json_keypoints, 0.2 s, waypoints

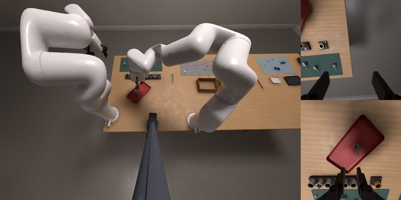R 305 125 116, 0 0 -100, -9 100 0, 26. L 443 419 230, 0 0 -100, 0 100 0, 89. Camera -103 5 783, 37 3 -93, 8 -100 0
{"right": {"points": [305.2, 124.3, 235.8, 307.6, 101.9, 115.7, 303.2, 147.7, 115.9]}, "left": {"points": [443.3, 419.4, 350.3, 443.3, 473.9, 230.3, 443.3, 364.9, 230.3]}}

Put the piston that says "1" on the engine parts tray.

{"right": {"points": [354.0, 86.9, 239.8, 355.7, 63.7, 119.9, 351.5, 109.5, 119.8]}}
